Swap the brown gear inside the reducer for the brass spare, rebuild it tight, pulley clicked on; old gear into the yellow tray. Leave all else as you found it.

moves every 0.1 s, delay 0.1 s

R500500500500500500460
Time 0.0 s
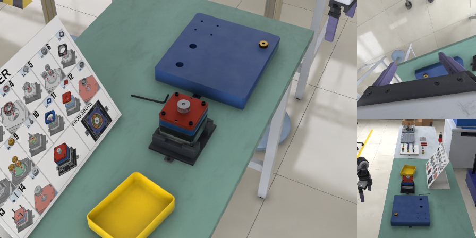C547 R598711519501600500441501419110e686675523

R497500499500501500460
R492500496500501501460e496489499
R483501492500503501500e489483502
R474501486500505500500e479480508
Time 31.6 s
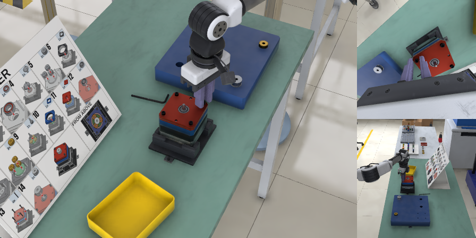C547 R514731474500600500421500439017e589668526

R500501500499557500500
R500499500500557500500e502486496
R500499500500555500483
R500500500500542500500e501487495
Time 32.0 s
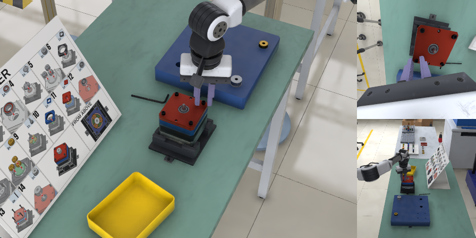C547 R514731473500600500403500525017e589664525

R500501500499523500500
R500500500500490500500
R500500500500461500500e498512504
R500500500500446500500
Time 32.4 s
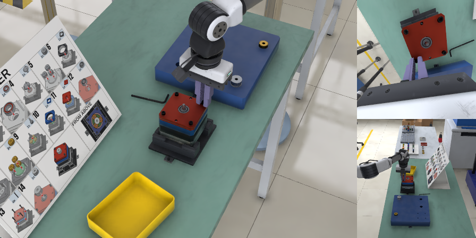C547 R514731473500600500408500538008e589665525

R500500500500443500500e498514504
R500500500500443500500
R500500500500443500500e498512503
R500500500500443501500
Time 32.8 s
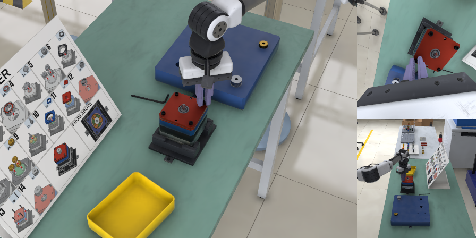C547 R514731473500600500409500459008e588671526

R500500500500443501500e498512503
R500500500500443500500
R500500500500443500500e498511502
R500500500500443501500
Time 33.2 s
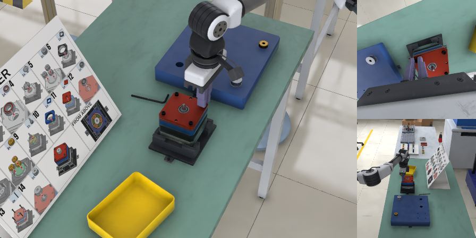C547 R514731473500600500458500409008e588675527

R500500500501443501500e498510501
R500500500501443501500
R500500500500443500500e497509500
R500500500500443500500
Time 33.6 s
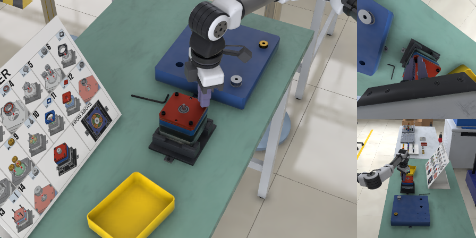C547 R514731473500600500546500411008e587681528

R500500500500443500500e499508501
R500500500500443501500
R500500500500443501500e498508500
R500501500500443501500
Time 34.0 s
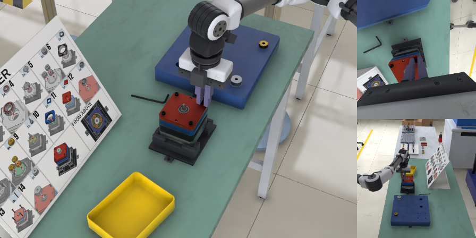C547 R514731473500600500596500473008e586685528

R500501500501442500500e499505500
R500501500501442500500
R500501500500443500500e499506500
R501501500500443500500
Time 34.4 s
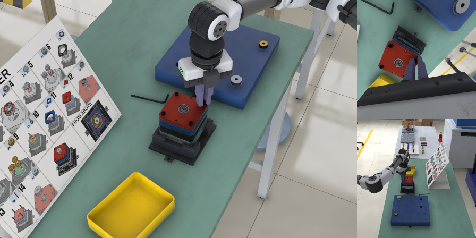C547 R514731473500600500590500544008e585687528

R501501500500443501500e499506500
R501501500500443500500
R501501500500443500500e502496501
R501501500500443500500e502488500
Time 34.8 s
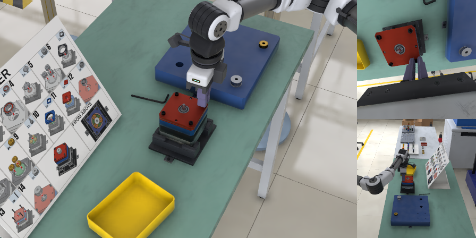C547 R514731473500600500530500595008e585689528

R501501500500445500510
R501501501500458500509e500501500
R501501501500473500500
R501501501500487500500
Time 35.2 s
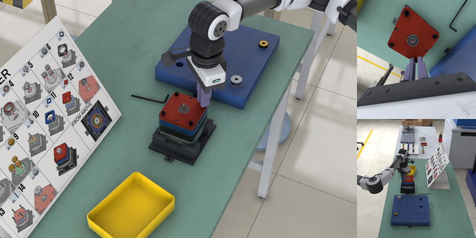C547 R514731473500600500458500591008e585688528

R500500500500495500500
hold
hold
hold
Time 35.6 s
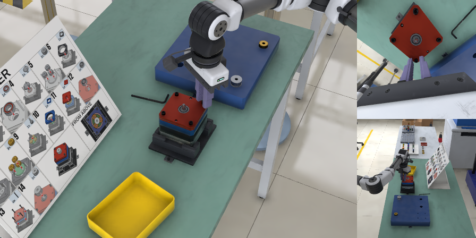C547 R514731473500600500447500585017e585688528

hold
R500500500500523500500e501495500
R500500500500546500500
R500500500500557500500e502491500
R500501500500557499500
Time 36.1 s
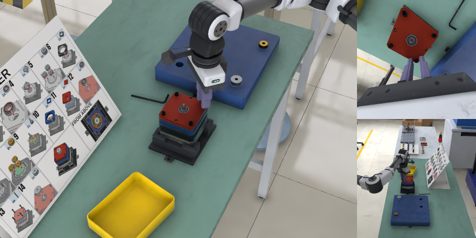C547 R514731473500600500486500599017e586686528

R500500500500557499500e502491500
R500500500500557500500
R500499500500557500500e502492500
R500500500500557500500e501491499
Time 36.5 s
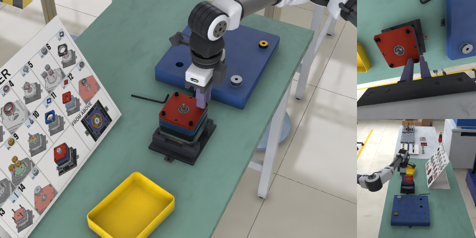C547 R514731473500600500563500578017e586683528

R500500500500557500500
R500500500499557500500e502490499
R500500500499557500500
R500500500500558499500e501489498
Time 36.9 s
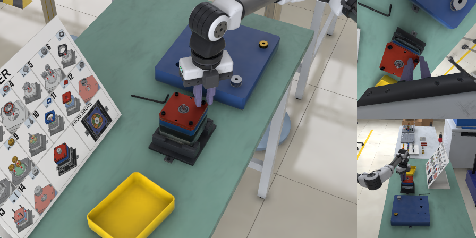C547 R514731473500600500598500518017e587680528

R500500500500557499500e502487498
R500500500500557500500
R500500500500557500500e503487498
R500500500499557500500
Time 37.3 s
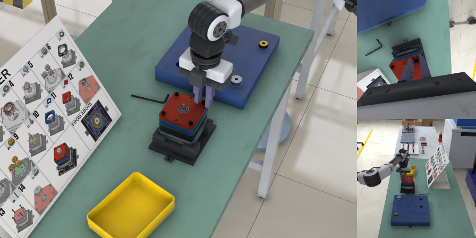C547 R514731473500600500574500432017e588674527

R500499500499557500500e502487497
R500500500500557500500
R500499500500557499500e502483495
R500500500499557499500e500497499
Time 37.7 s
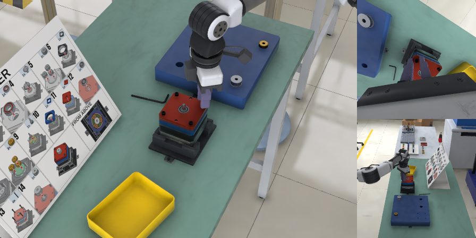C547 R514731473500600500501500400017e589668526

R500500500499558500500
R500501500500558500500
R500500500500557500500e499502500
R500499499500557500500
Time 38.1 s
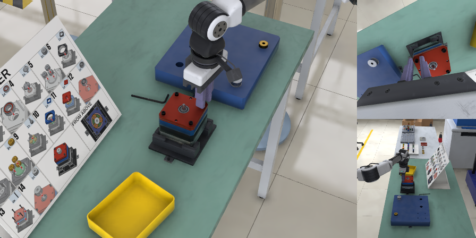C547 R514731474500600500435500424017e589667526

R500500500499557500500
R500500500500557500500e499502500
R500500500500557500500
R500500500499555500483
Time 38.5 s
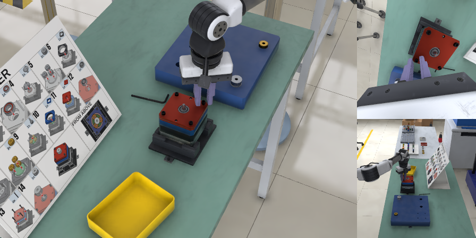C547 R514731473500600500400500496017e589668526

R500500501499542500500
R500500500500523500500
R500500500500491500500
R500500500500461500500e498508502
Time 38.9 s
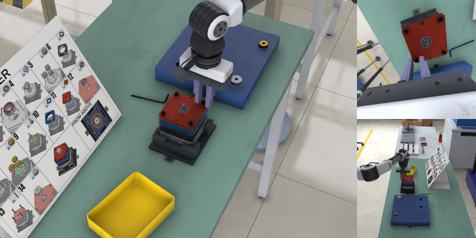C547 R514731473500600500414500552010e589667526

R500500500500446500500
R500500500501443500500e497513503
R500500500500443500500
R500500500500443500500e499512503
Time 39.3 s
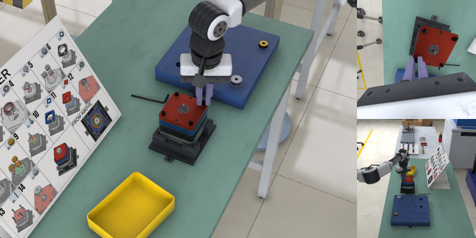C547 R514731473500600500401500489008e588671527

R500500500500443500500
R500500500500443500500e498512502
R500500500500443501500
R500500500500443501500e500508502
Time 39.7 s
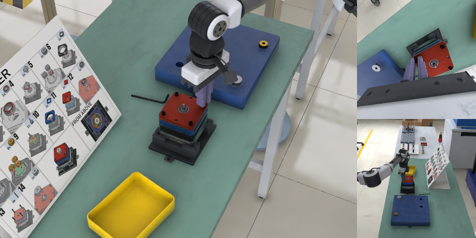C547 R514731473500600500448500414008e587678528

R500500500500443500500
R500500500500443500500
R500500500500443501500e498511501
R500501500500443501500
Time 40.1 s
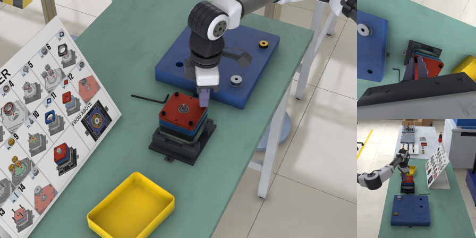C547 R514731473500600500517500401008e586681528

R500501500501443501500e498508500
R500501500501443500500e500506501
R500501500500442500500
R500501500500442500500e498508500
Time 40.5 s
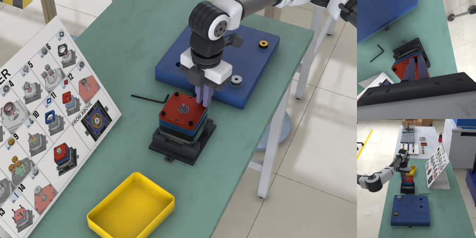C547 R514731473500600500583500445008e586685528

R500501500500443500500
R500501500500443501500e499505500
R500501500500443501500
R500501500500443501500
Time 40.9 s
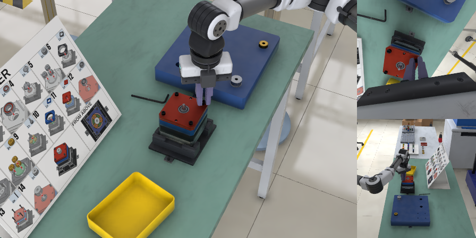C547 R514731473500600500597500523008e585688528

R500501500501443500500e500501500
R500501500501443501500e502489500
R500501500500443501500e503491501
R500501500500443500500
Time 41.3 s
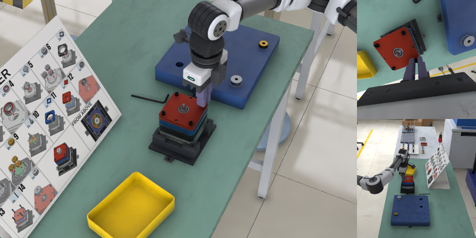C547 R514731473500600500550500587008e585688528

R501501500500443500500e499506500
R501501500500445500510
R500501500500457500508e501503501
R500501500500473500500
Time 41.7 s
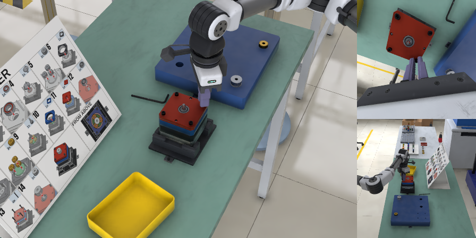C547 R514731473500600500472500596008e585689528

R500501500500487500500
hold
hold
hold
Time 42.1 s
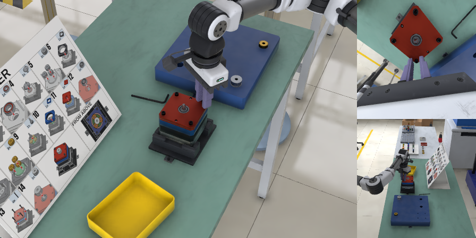C547 R514731473500600500448500585016e585689528

hold
hold
R500500500500523500500
R500500500500545500500e501494500
R500500500500556500500
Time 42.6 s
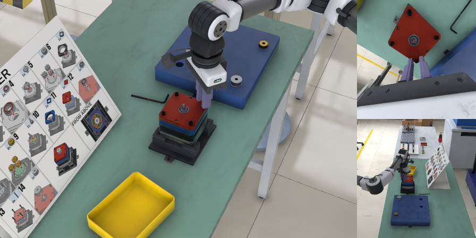C547 R514731473500600500467500594016e585689528

R500499500500557500500e503492501
R500500500499557499500
R500500500500557499500e502490500
R500500500500557499500
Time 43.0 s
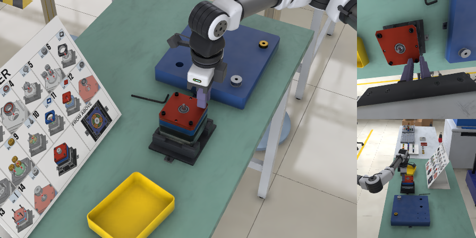C547 R514731473500600500546500589016e586686528

R500499500500557500500e502491500
R500500500500557500500
R500500500500557500500e501491499
R500500500500557500500
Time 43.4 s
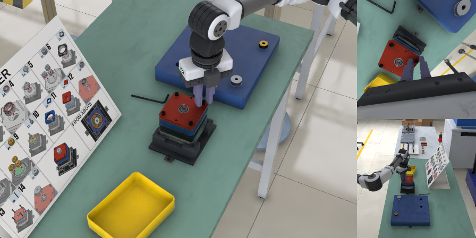C547 R514731473500600500598500518016e586682528

R500500500500557500500e502489499
R500500500499557500500
R500500500499557500500e503488499
R500500501500557499500
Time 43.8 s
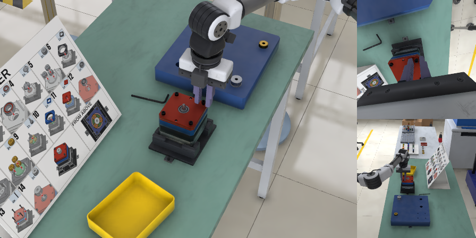C547 R514731473500600500586500449016e587679528

R500500500500557499500e502487498
R500500500499557500500
R500500500500557500500e503487498
R500499500500557500500
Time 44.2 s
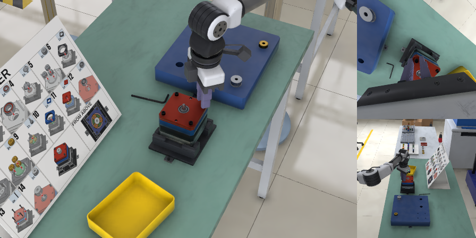C547 R514731473500600500521500402016e588674527

R500499499500557500500e502485496
R500500500499557500500e503484496
R500500500499557500500e501493498
R500500500499557500500e500502501
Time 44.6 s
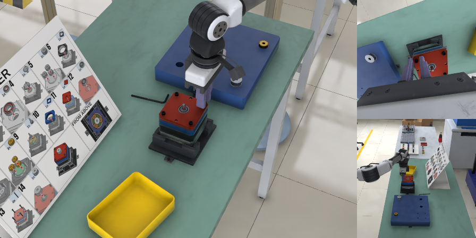C547 R514731473500600500435500424016e589668526

R500500500499557500500
R500500500500557499500e500500500
R500500500500557499500e499502500
R500500499500557500500
